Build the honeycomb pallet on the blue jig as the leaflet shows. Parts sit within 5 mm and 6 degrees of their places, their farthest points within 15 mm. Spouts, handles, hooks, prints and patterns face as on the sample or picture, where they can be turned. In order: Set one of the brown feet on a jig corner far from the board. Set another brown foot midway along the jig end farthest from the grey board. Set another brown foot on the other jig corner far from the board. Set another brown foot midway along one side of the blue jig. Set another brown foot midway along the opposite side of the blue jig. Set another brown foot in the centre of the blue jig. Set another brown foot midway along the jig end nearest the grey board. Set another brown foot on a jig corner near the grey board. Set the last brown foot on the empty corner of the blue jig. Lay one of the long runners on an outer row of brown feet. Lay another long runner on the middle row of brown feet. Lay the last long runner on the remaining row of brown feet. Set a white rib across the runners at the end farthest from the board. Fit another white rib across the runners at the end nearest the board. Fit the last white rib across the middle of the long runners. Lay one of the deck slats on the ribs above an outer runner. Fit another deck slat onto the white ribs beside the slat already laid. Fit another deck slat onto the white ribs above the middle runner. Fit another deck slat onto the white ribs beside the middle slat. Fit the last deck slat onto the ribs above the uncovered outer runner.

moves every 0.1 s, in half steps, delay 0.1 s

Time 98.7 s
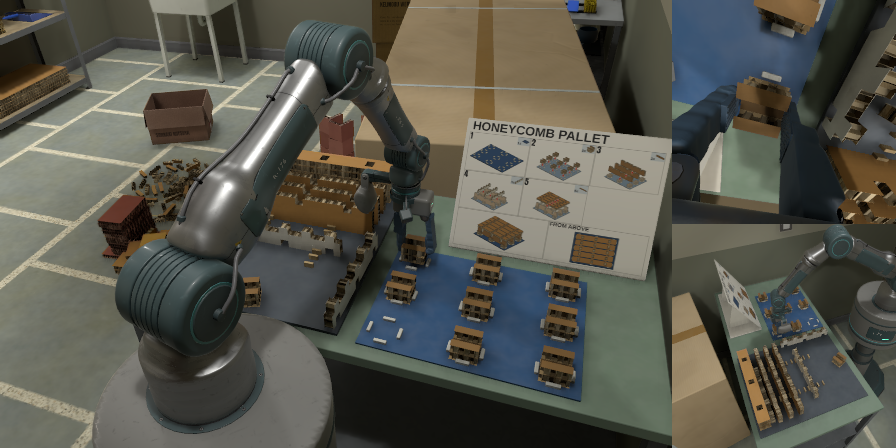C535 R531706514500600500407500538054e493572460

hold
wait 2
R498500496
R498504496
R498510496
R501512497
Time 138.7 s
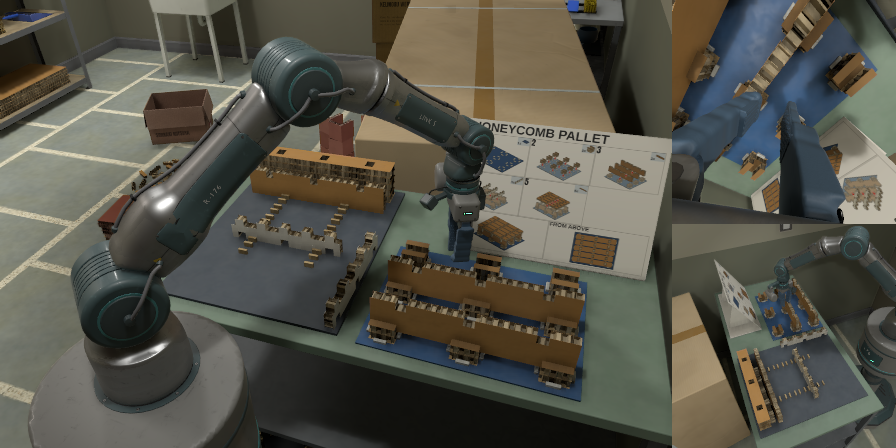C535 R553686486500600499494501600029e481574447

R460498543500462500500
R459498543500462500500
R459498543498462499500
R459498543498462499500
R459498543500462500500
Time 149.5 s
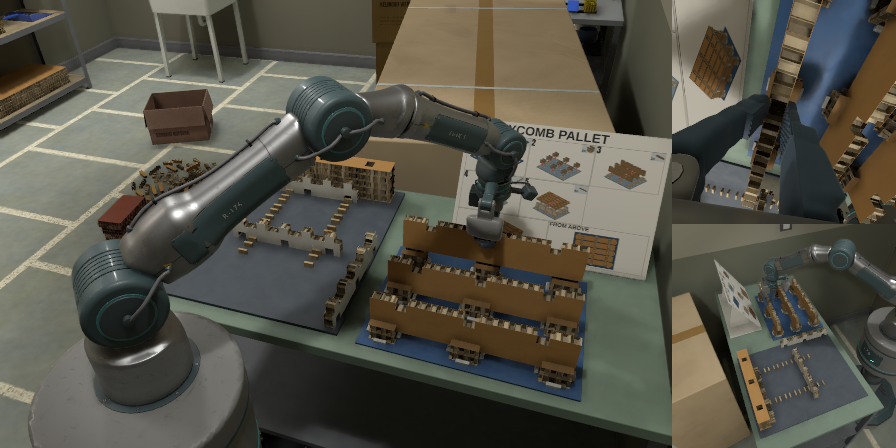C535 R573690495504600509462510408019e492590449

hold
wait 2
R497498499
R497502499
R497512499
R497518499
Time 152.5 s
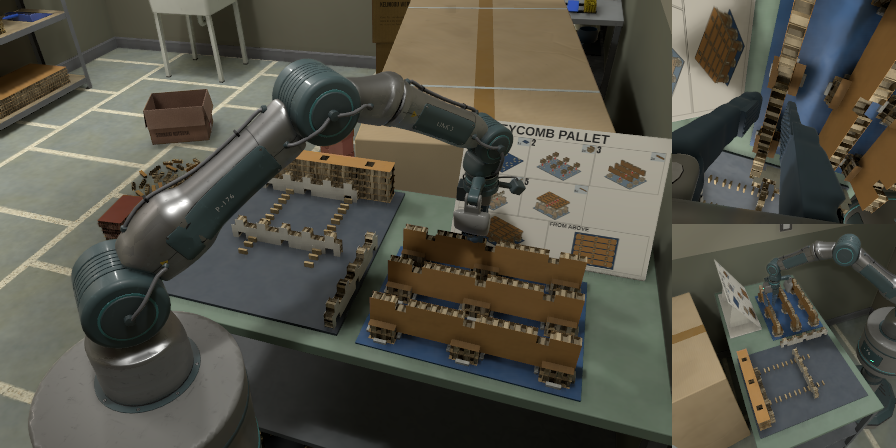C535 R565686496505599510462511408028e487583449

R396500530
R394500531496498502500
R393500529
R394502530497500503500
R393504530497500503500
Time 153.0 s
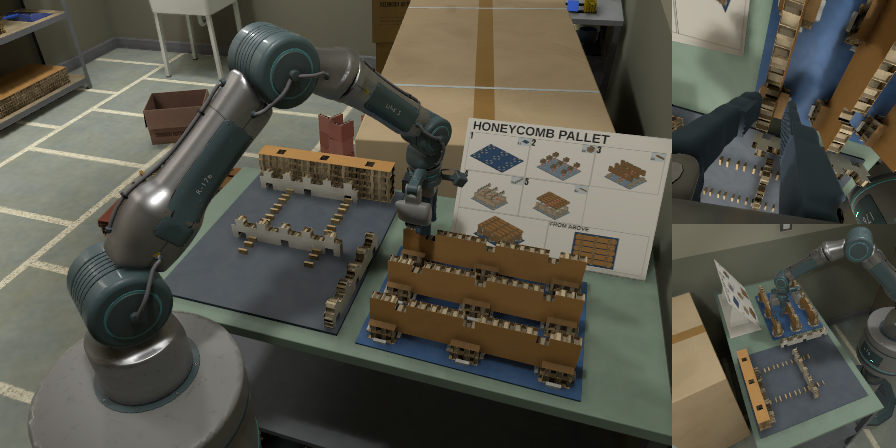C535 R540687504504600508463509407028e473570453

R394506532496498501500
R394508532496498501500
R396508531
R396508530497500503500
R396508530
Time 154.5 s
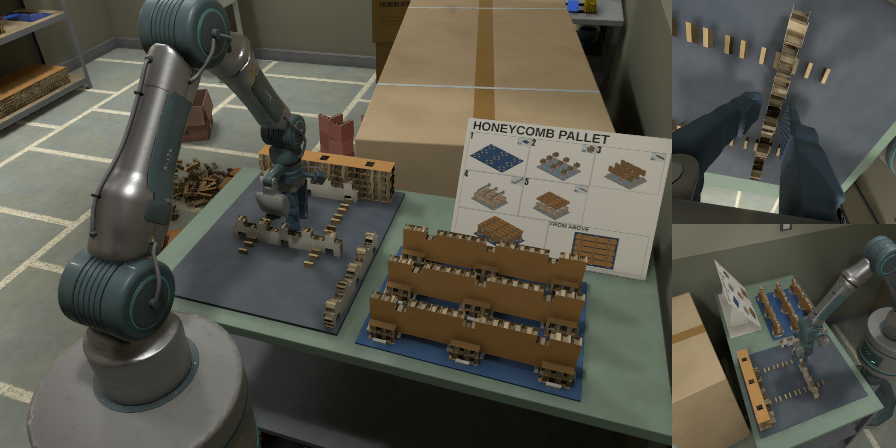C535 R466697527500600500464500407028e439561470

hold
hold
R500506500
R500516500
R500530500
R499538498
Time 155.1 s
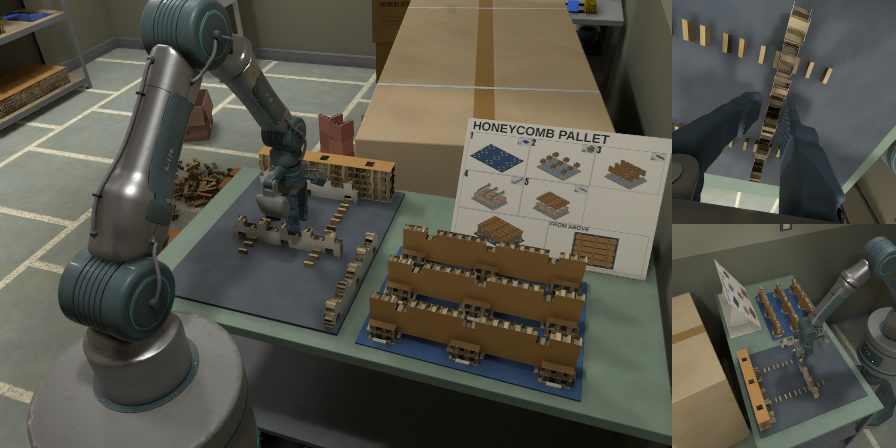C535 R466699527500600500464500407028e440562471

R499540498
R500532500
R500522500
R498512501
hold
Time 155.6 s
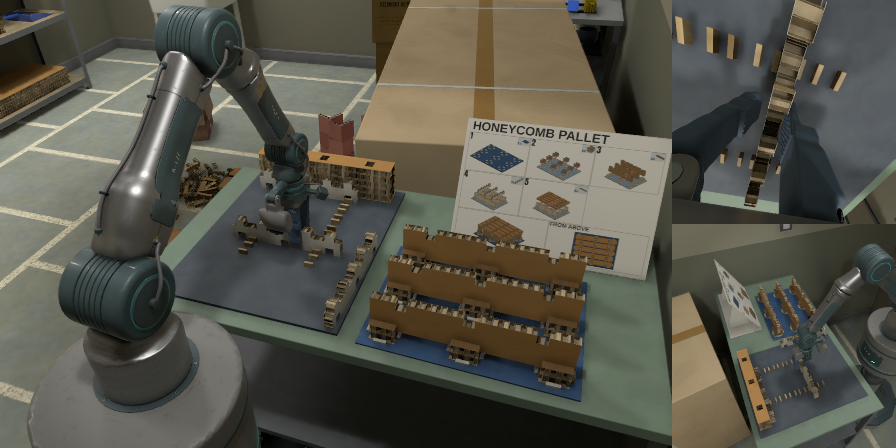C535 R466708528500600500464500407028e442568476

hold
R499496498499498498485
hold
R499498498500500500500
hold
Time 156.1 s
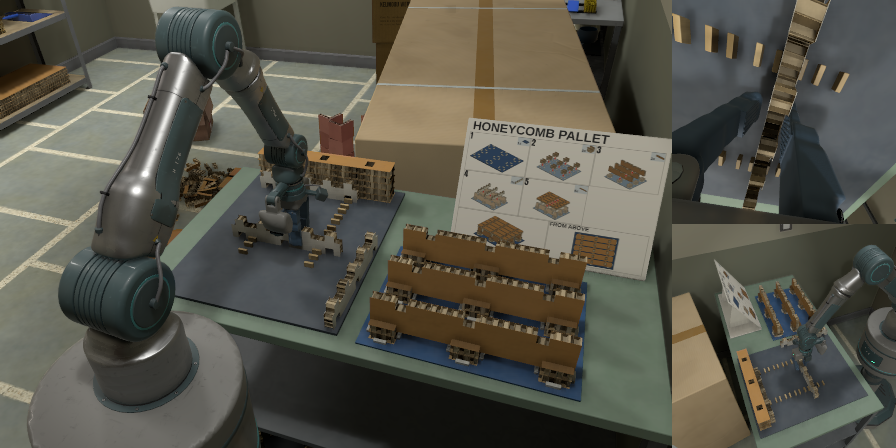C535 R466709528501600500465500406028e442568476

hold
R497498499
R497498499500500500493
R497498499500500500504
hold
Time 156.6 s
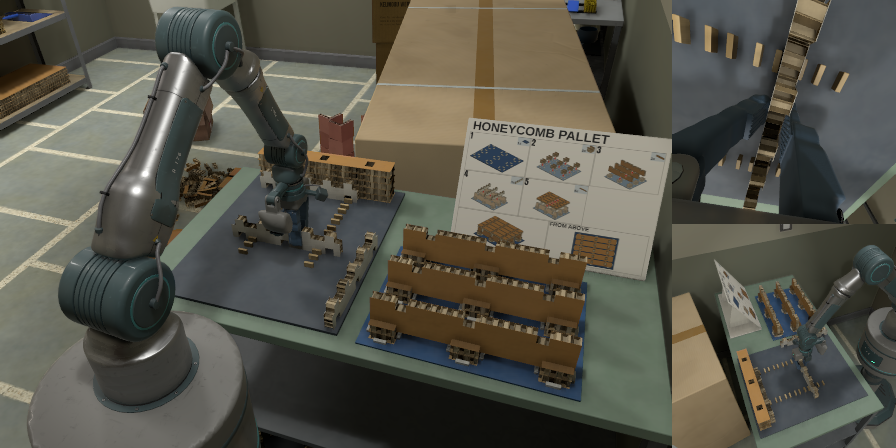C535 R466709528501600500465500406018e442568476

hold
R499498498
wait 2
R499490498
R499478498
R501456497500502500500
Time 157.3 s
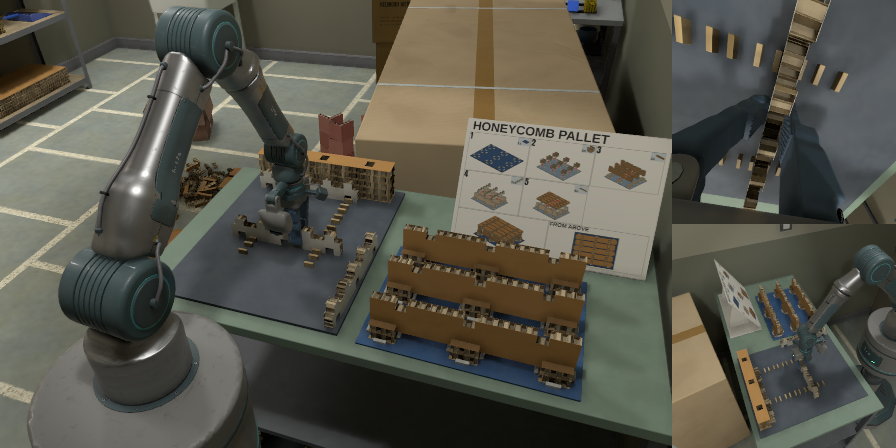C535 R466708528501600500465500406018e442568476

R508440493500504500500
R527434481500510500500
R548438468500518500500
R566448457500524500500
R577456448500528500500
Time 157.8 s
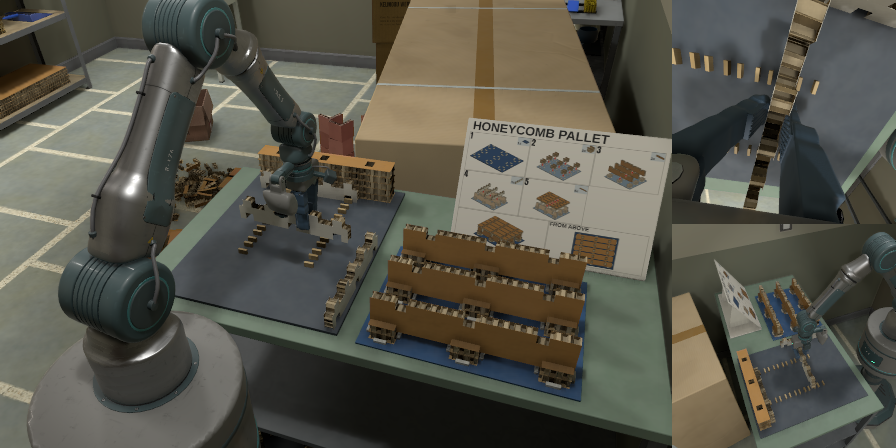C535 R472694524501600500457500409018e442560467

R580460446500530500500
R582462446499532498500
R582464446499532498500
R582470446499532498500
R584478444499532499500
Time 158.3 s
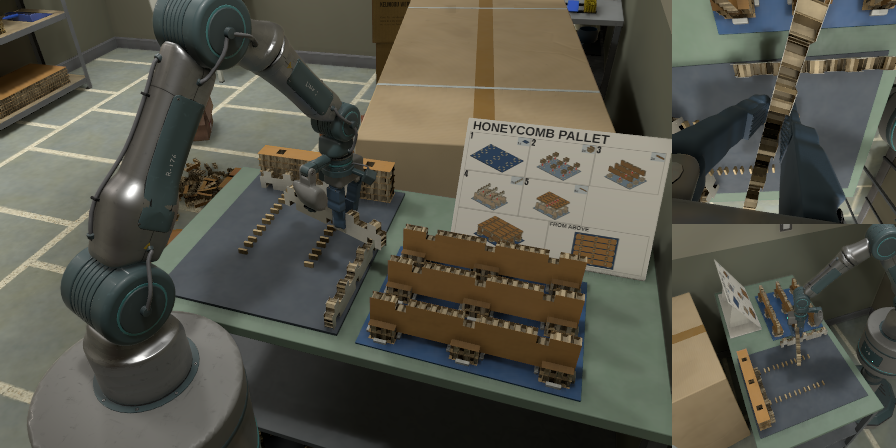C535 R494684510500600500434500425018e450556455

R585486443499532499500
R586492442498532499500
R585494442500532497500
R586496442501532498500
R586496442501532498500
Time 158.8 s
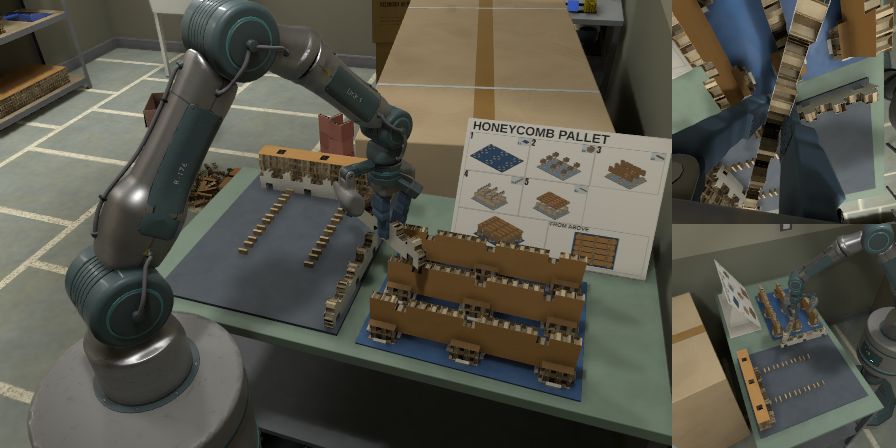C535 R518681495500600500414500449018e460557448

R586496443498532499500
R585496441498532499500
R585498442501534498500
R586496442501534498500
R585496442498532498500
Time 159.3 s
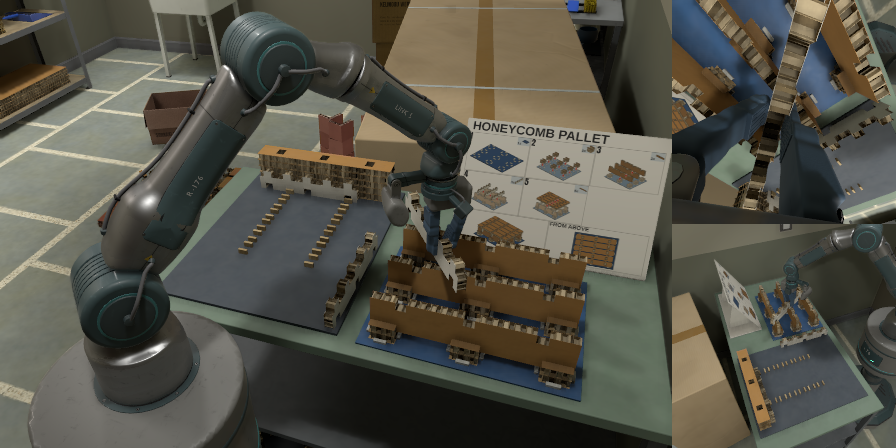C535 R544681478500600500402500481018e472563442

R586496443498532498500
R586496442500532498500
R586496441500532498500
R585496442500532498500
R584496443500532498500
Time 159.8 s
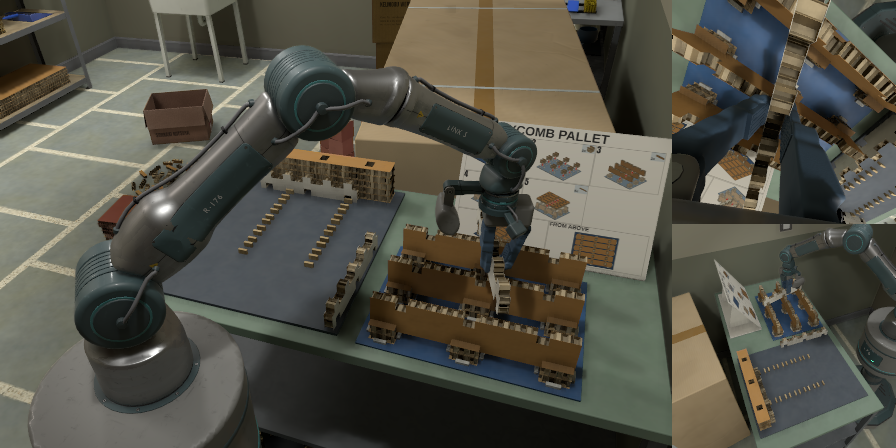C535 R569680462500600500401500511018e486574435

R583498446500532498500
R577500449500530498500
R557508459499522498500
R535512473499514498500
R515512488
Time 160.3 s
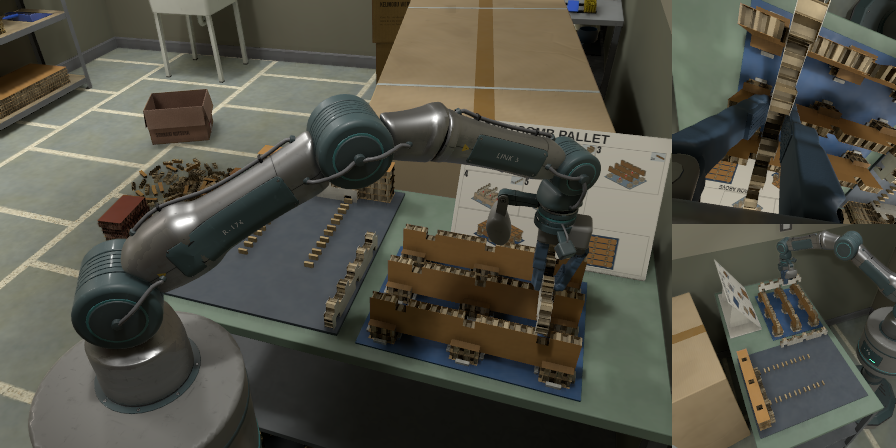C535 R588682449500600500407500536018e498590429

R502508495
R497504499
hold
hold
hold
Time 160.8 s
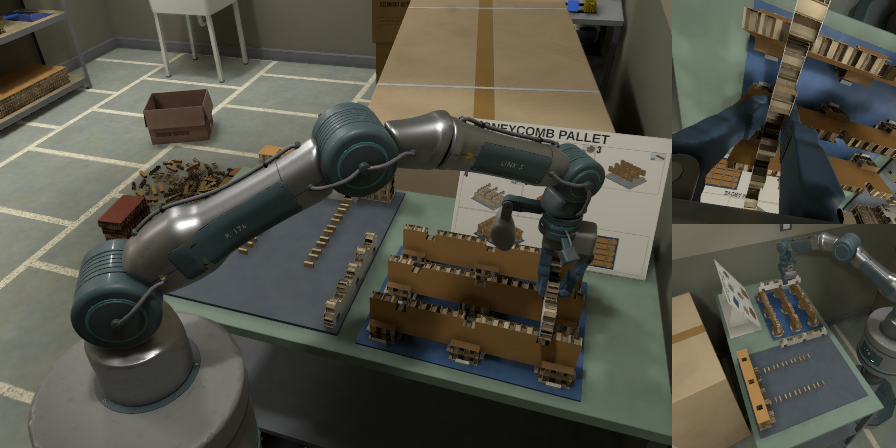C535 R590684449500600499407501537018e500593429

R497500499
R497504499
R497510499500502500500
R497516497
R497522497
R497524499
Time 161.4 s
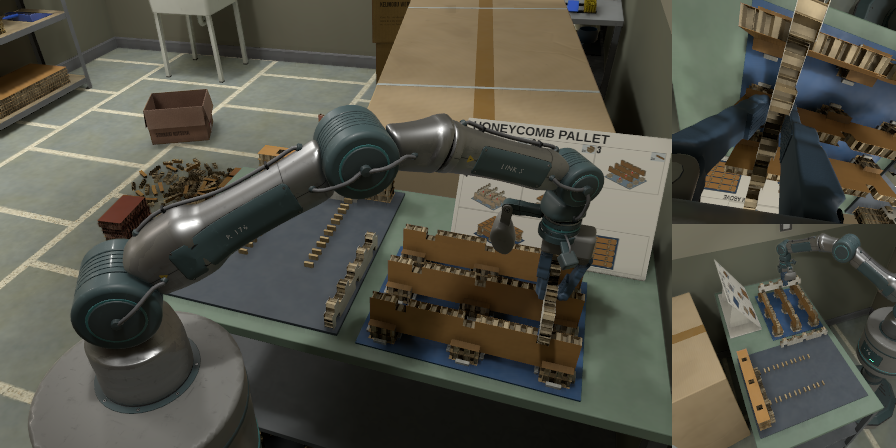C535 R590687449500600499408500538018e501594429

R497526499
R497530497
R497530497
R496530495
R496526502
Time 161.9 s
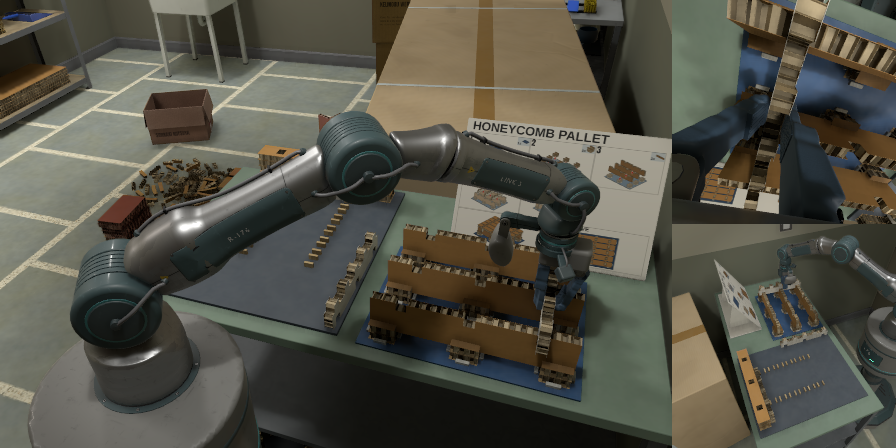C535 R590693449501600500407501538018e502597429

R497518499
R497516497
R497516497503500501500
hold
hold
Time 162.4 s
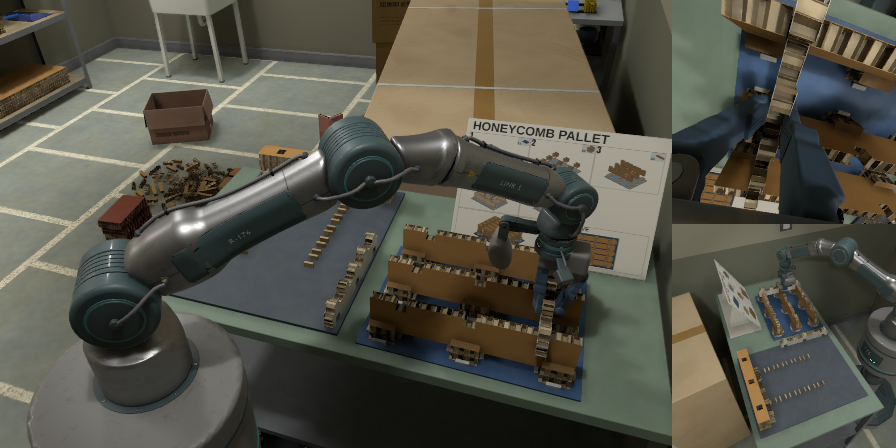C535 R590695449500600498408501538018e503599430

R497506497
R497498497500500500510
R497496497
hold
hold
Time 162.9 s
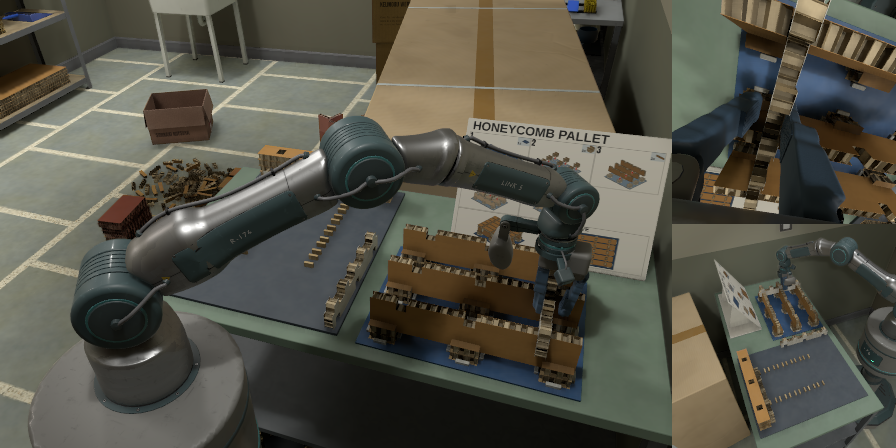C535 R590695449500600498408500538028e503599430

hold
hold
R496490500
R496478500
R492454501
R484436504
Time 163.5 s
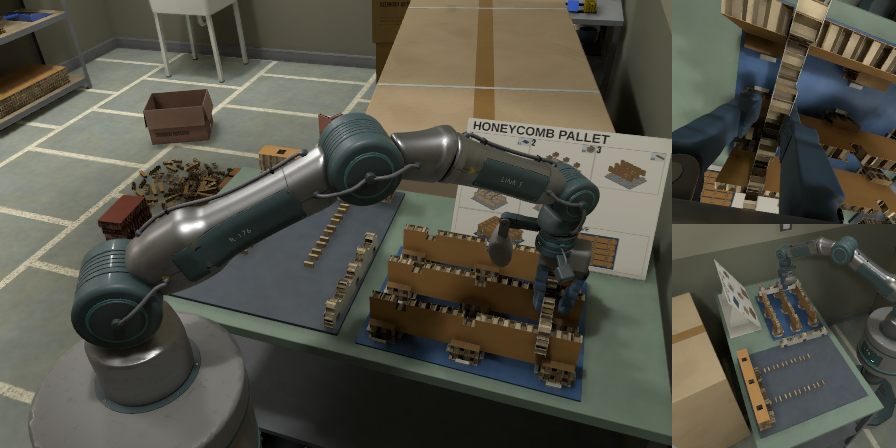C535 R590692449500600498408500538028e502597430

R462440512
R438458522
R415482531
R401498537
R394506537
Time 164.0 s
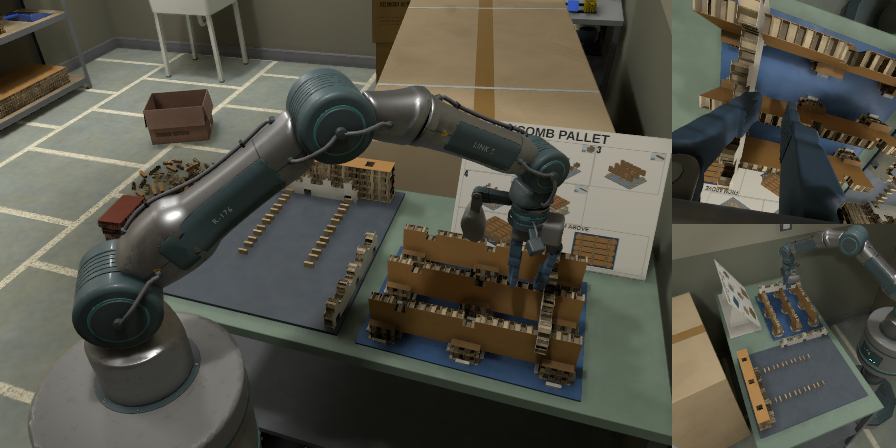C535 R575682455500600498408501538028e492581431

R394504537
R397506538
R397506538503500501500
R395506539
R394504537
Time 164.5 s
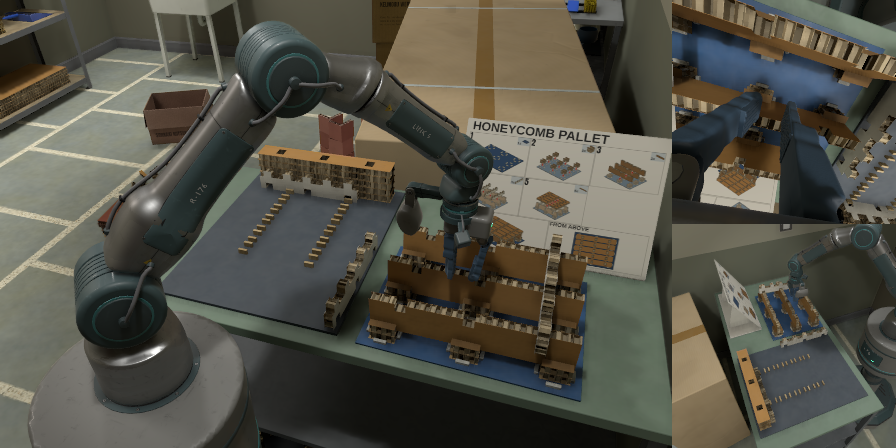C535 R547685465501600499408501538028e477565436

R394506537
R396506537
R397508539
R397510539
R397514539
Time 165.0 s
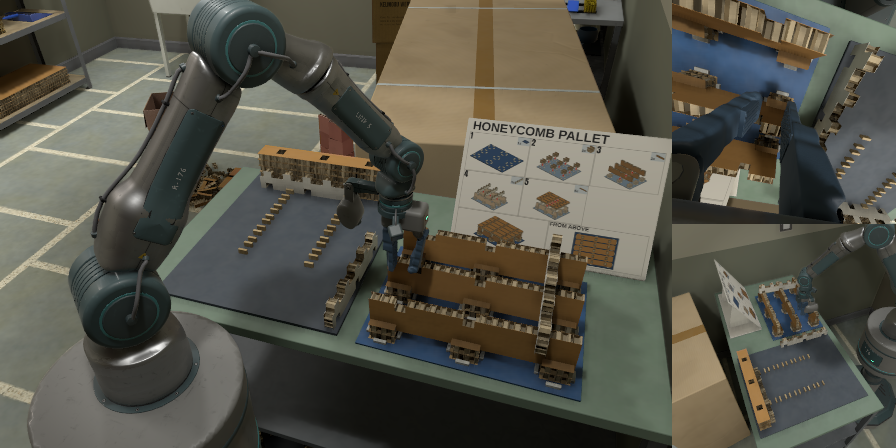C535 R519688476501600499408501538028e463556440

R400518535
R409528531
R423532528
R449528519
R473518509
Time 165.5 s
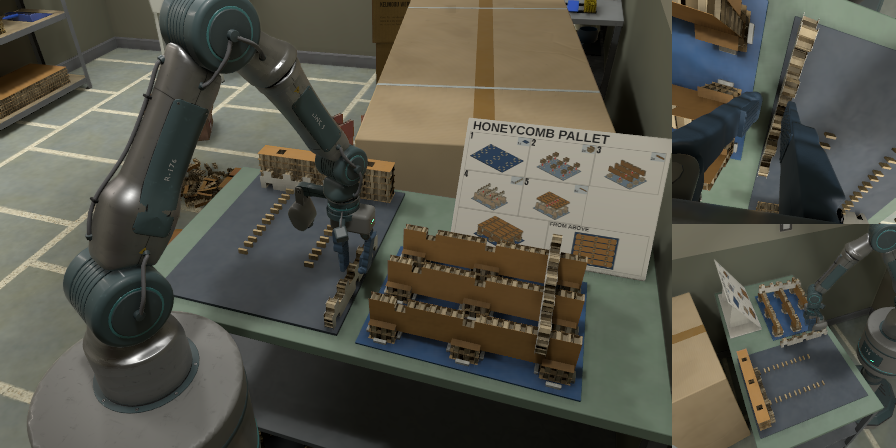C535 R495695485501600499408501538028e454554447

R488508503
R496502500
hold
hold
R497504499
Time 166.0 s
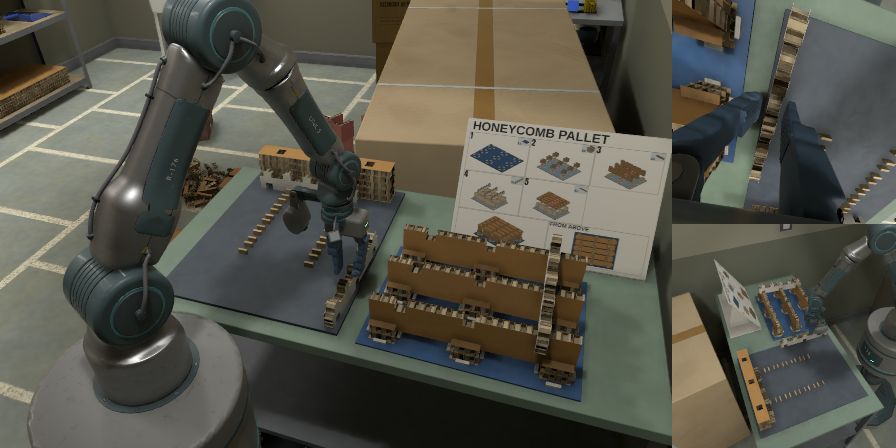C535 R493697486500600500408500538028e454555449

R497514499
R499528498
R501538497
R501540497
R500532500
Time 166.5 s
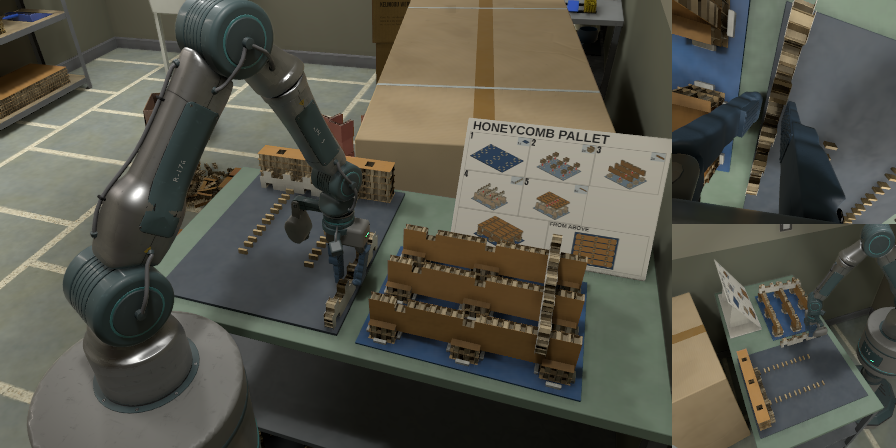C535 R494704486500600500408500538028e457558452

R499520498
R499510498
hold
R497500499
R497498499502498499485
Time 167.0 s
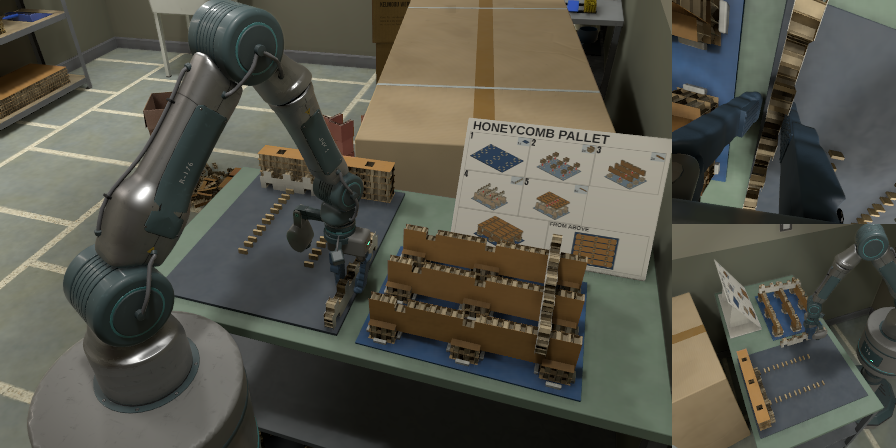C535 R494709486500600500408500538028e461561455

hold
R499496498500500500500
hold
hold
R497498499500500500493
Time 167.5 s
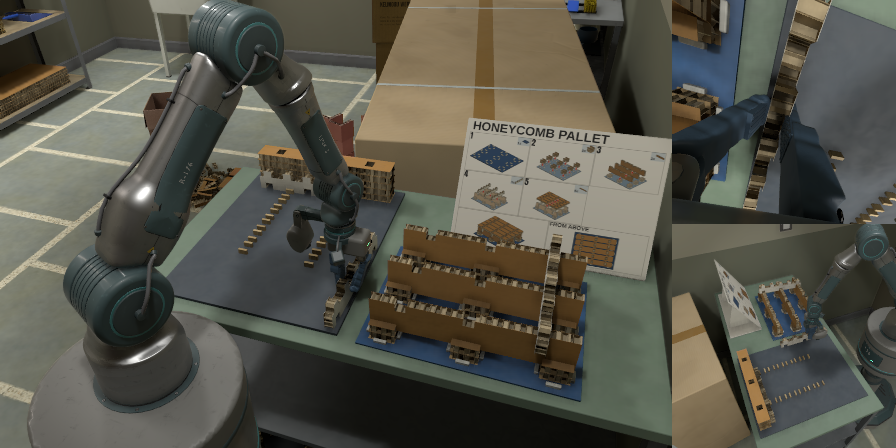C535 R494709486500600500407500538019e461561455

R497498499500500500504
hold
hold
hold
hold
R497488499
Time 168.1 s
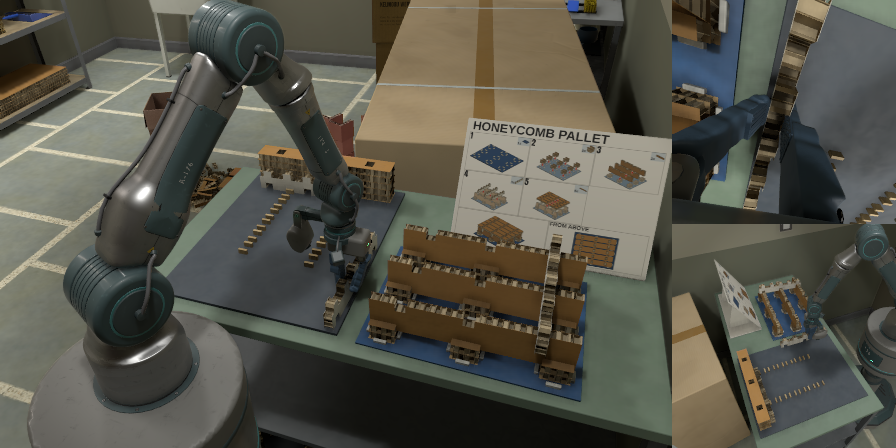C535 R494709486500600500407500538018e461561455

R499474498
R503452497
R510432494
R530418488
R548418480
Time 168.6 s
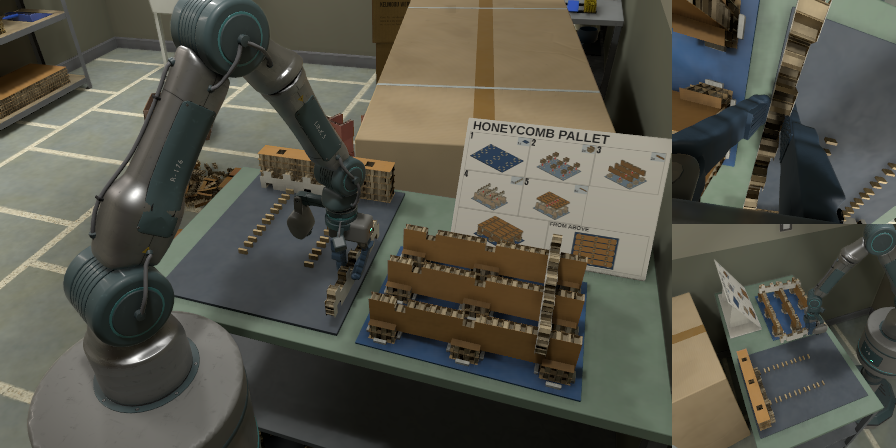C535 R496698485500600500407500538018e456556450

R567426473
R580438467
R589456464
R595474463
R599486462
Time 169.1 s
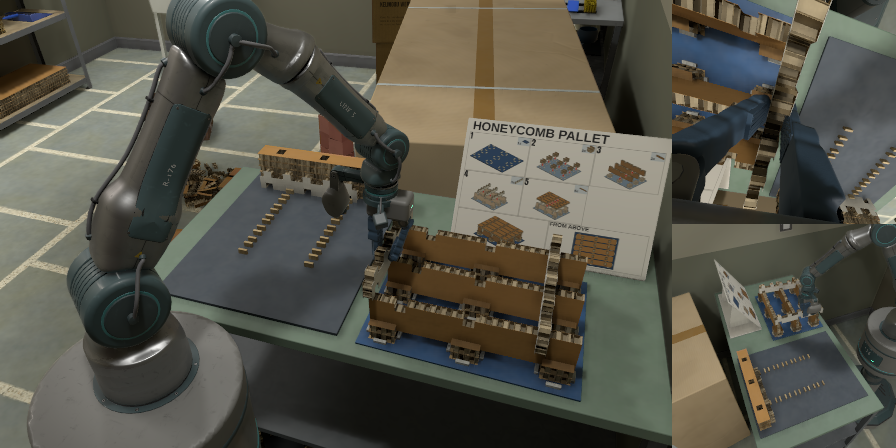C535 R517682477499600500407499538018e457553440

R601494461
R600496459
R600496459
R598496460
R592500465
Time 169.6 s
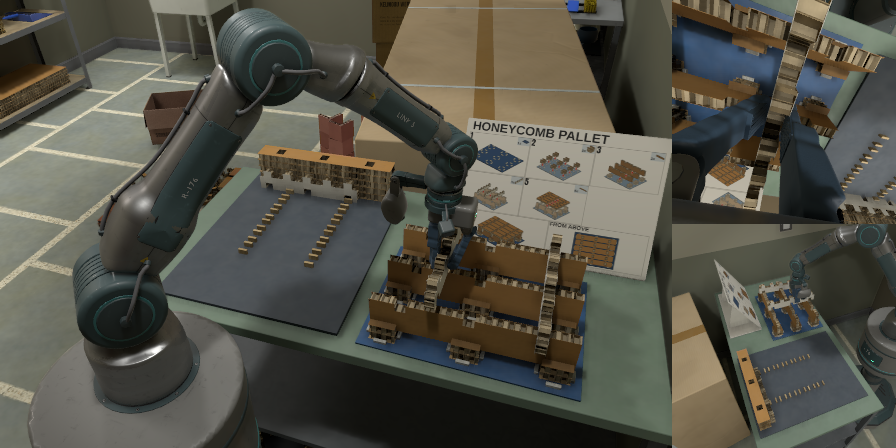C535 R542680468499600500407499538018e472561436

R571506473
R546512481
R521512489
R505510496
hold
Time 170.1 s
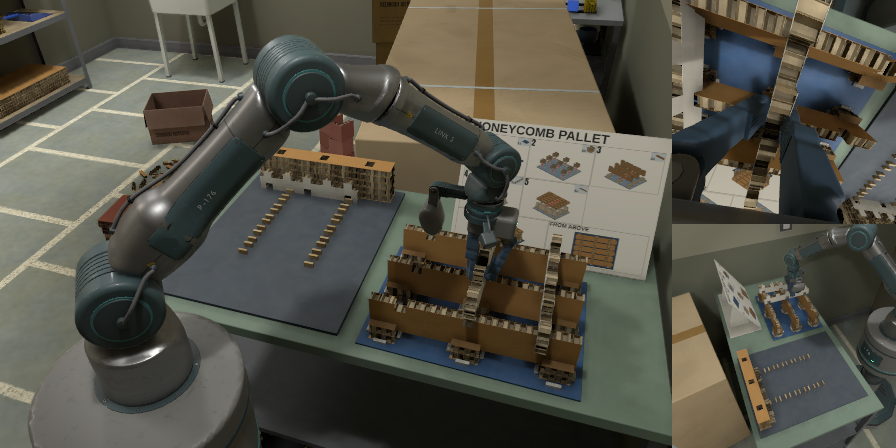C535 R559683461500600500407500538018e482570434

hold
hold
R497492499
R496484500
R492472501
R483464505
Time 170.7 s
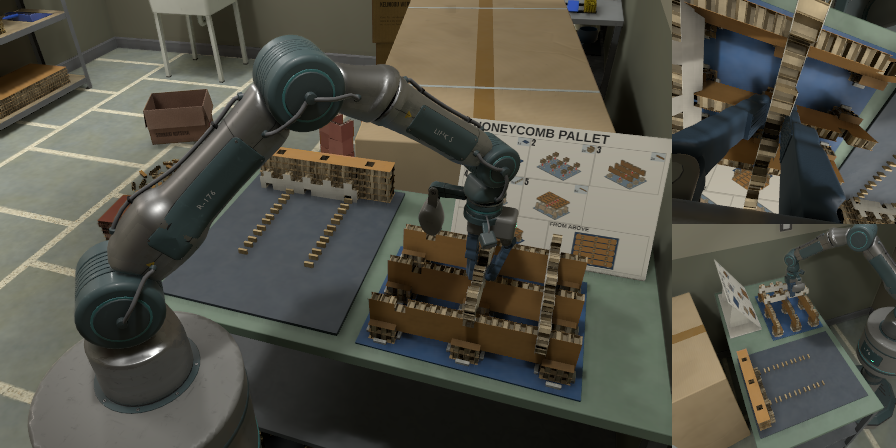C535 R559683461500600500407500538018e482569434

R460470514
R434480525
R414492533
R405498537
R401502538501500502500
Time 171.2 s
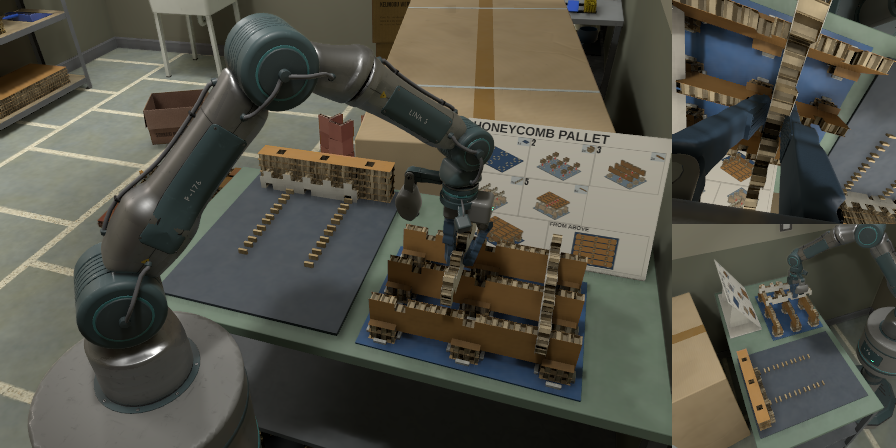C535 R546677467501600500407501538018e473561435

R399502539
R399504539
R401506538
R405518537
R412532534503500503500
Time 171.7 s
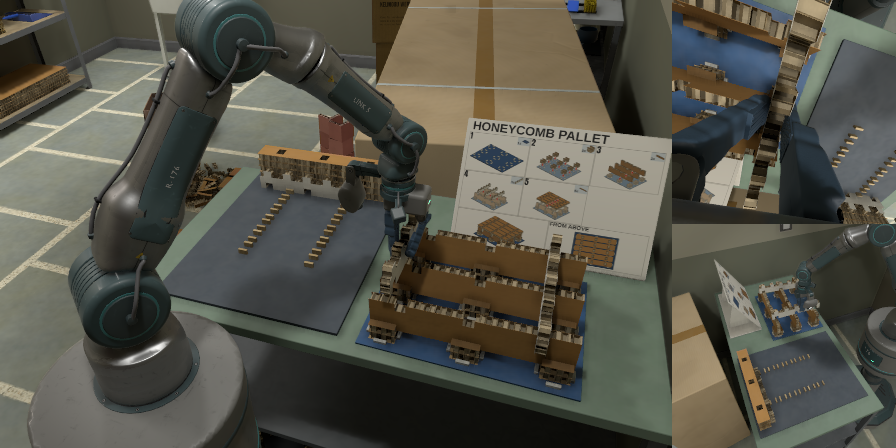C535 R520679478500600499407500538018e459553439

R422550530
R429564527
R433572526
R438572523
R455560516
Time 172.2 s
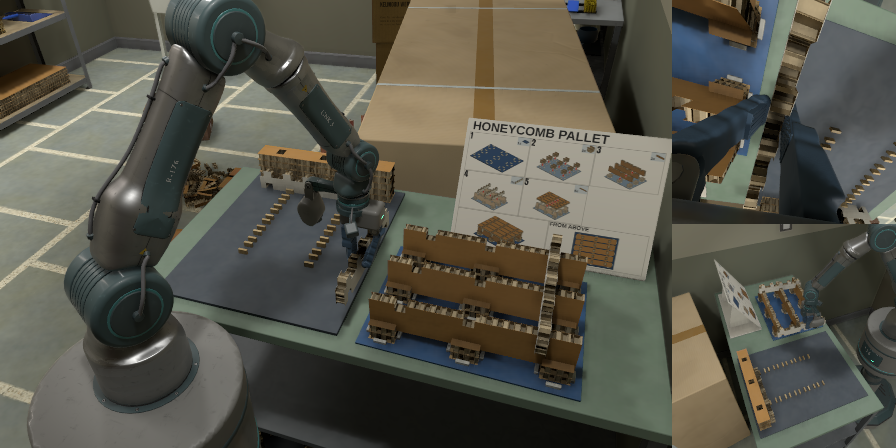C535 R499694486499600500407499538018e456555448

R470546510
R484528504
R494516500
hold
hold
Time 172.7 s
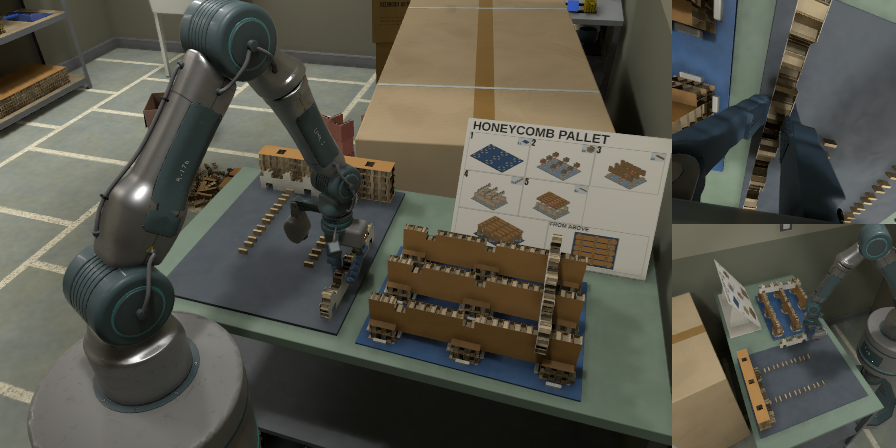C535 R492706489499600501407499538018e458560455

hold
R497500499
R497504499
R499508498
R499510498
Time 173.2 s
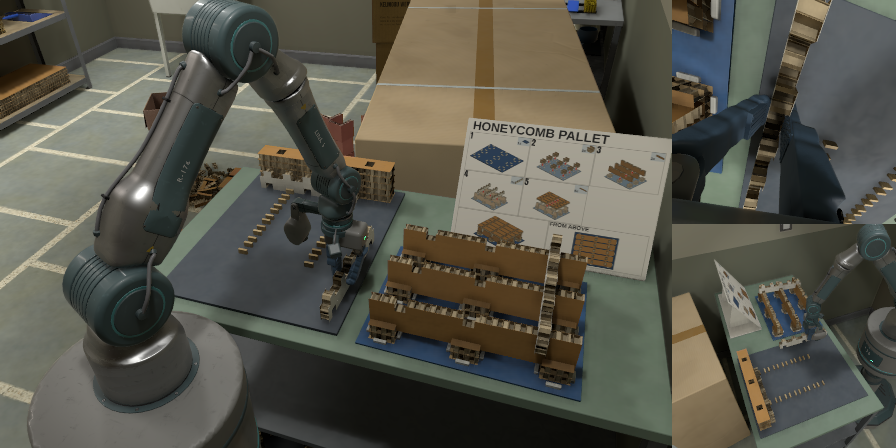C535 R492707489499600501407499538018e459560455

R497510499
R497506499
hold
hold
R499500498500500500512
hold
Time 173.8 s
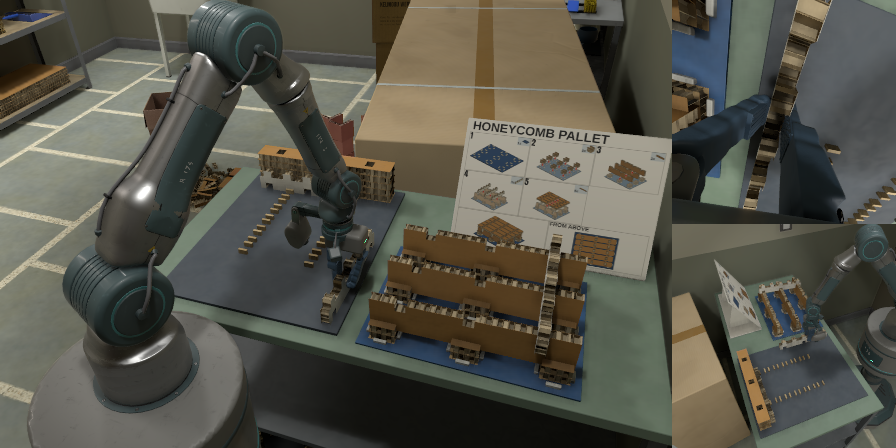C535 R492709489499600501407499538018e460562456

hold
hold
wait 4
R496494500
R496484500
R496458500
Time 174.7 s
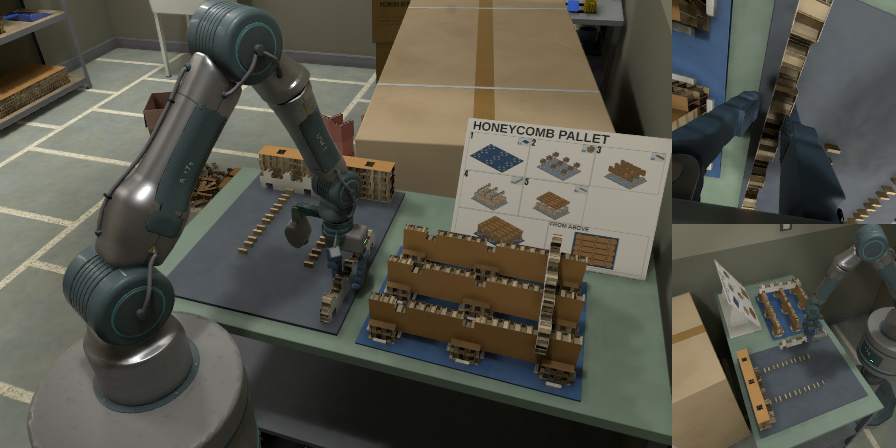C535 R492709489499600501407498538030e460562456

R496434500
R501414497
R513404495
R536410487
R556426479
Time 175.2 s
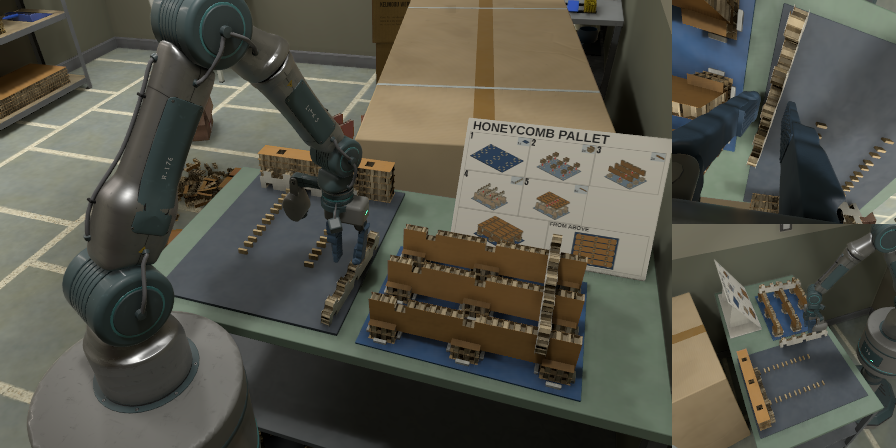C535 R494689489499600501407499538030e451553447

R577446471
R590462467
R598476464499500498500
R600482465
R600484463
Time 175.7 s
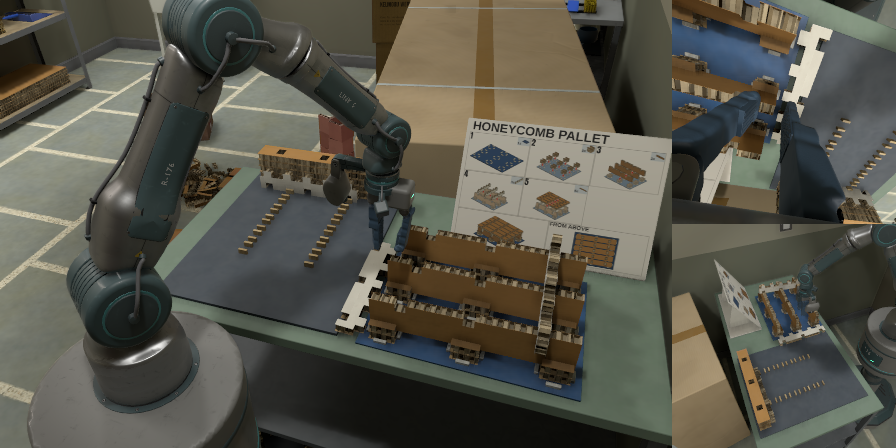C535 R515678482499600501407498538030e456552440

R600484464
R600484464
R600486464
R600486464
R600484464
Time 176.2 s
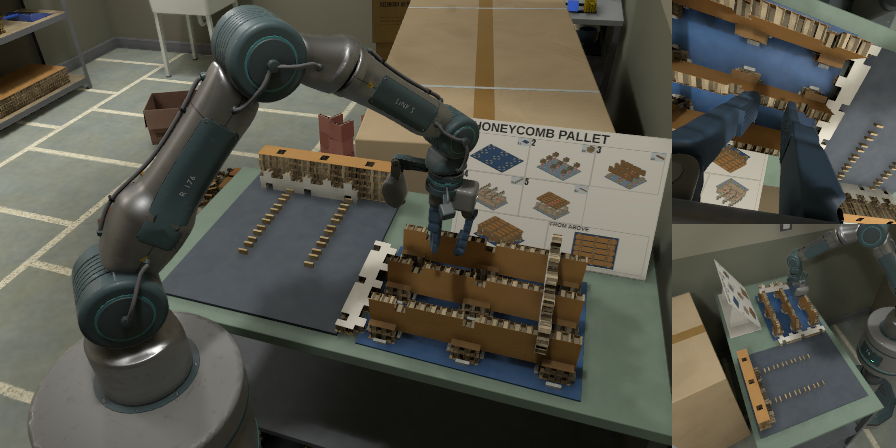C535 R545674471499600501407498538030e470560437

R600484465498500496500
R600486465
R600486464
R600486464
R600488464
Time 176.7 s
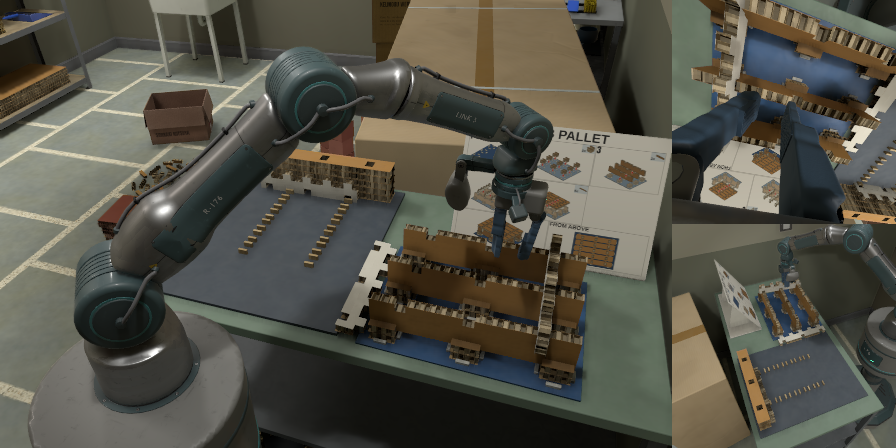C535 R573670462499600500407499538030e486574434

R596492465
R577502471
R554512480
R530524490
R509532496
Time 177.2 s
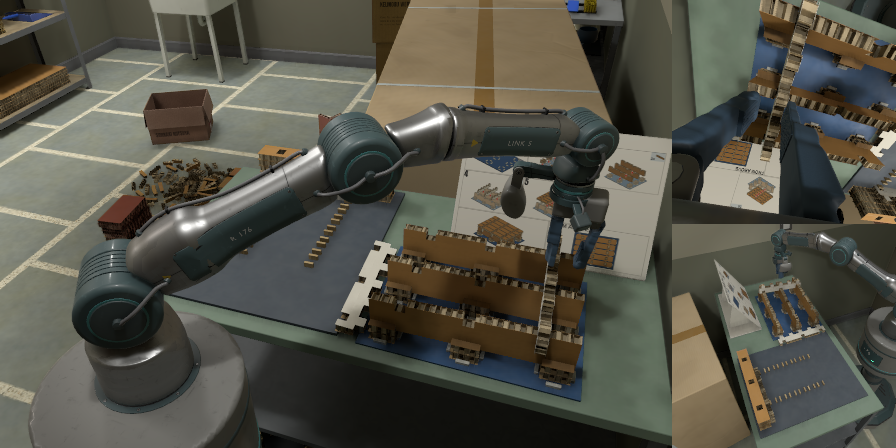C535 R594671455499600500407499538030e502598432

R497526499
R496514500
R497506499
hold
hold
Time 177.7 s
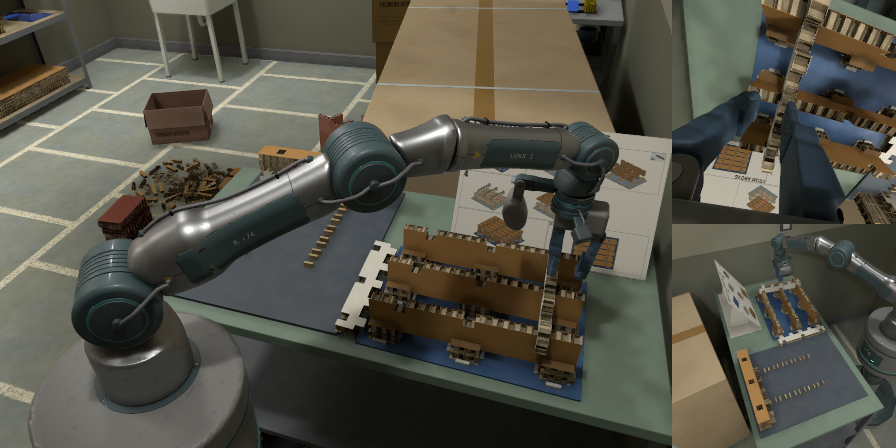C535 R595677454500600500407500538030e504602432

hold
hold
hold
R493496499
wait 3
R497502499
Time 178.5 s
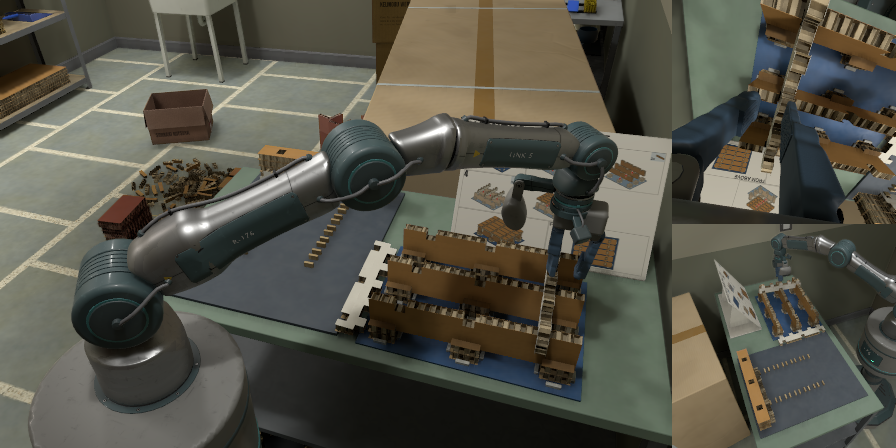C535 R595677454500600500407500538030e503601432

R497506499
R497512499
R497514499
R497514499
R498512501
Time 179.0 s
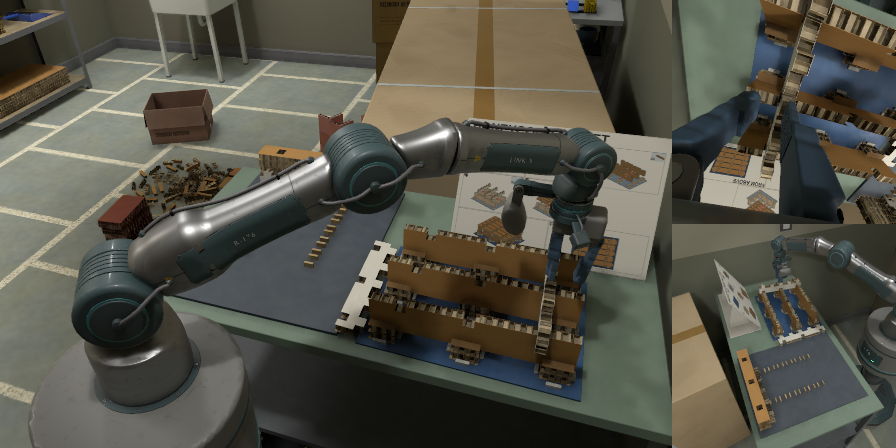C535 R595680455500600500407500538030e504602432

R498512501
R499516503
R501512502
R499512498
R497512497
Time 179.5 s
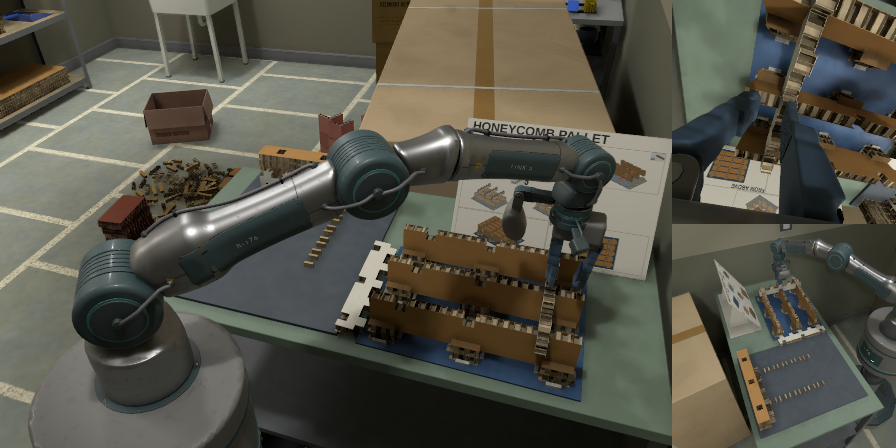C535 R596684455500600500407500538030e505605432

R495514498
R496516500
R496518500
R496520500
hold
